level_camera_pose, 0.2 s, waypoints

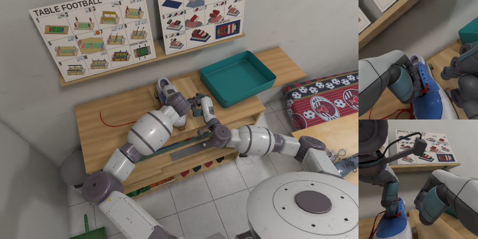R 58 923 711, -64 45 62, 24 -65 72, 0, tips 30 55 100, 26 59 153, 8 55 93. L -45 953 734, -9 97 23, 36 24 -90, 0, tips 24 -49 134, 28 -65 136, 9 -54 86. Base. Camera 1826, 0 84 54, 100 0 0
R514731428436545562524435572000t500500500i500500500m500500500 L489738434491597523536524410000t500500500i500500500m500500500 B500500500

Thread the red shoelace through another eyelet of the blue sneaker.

R520726427430550551517442580000i500500501 L490736433t501490495i502510494m500500496
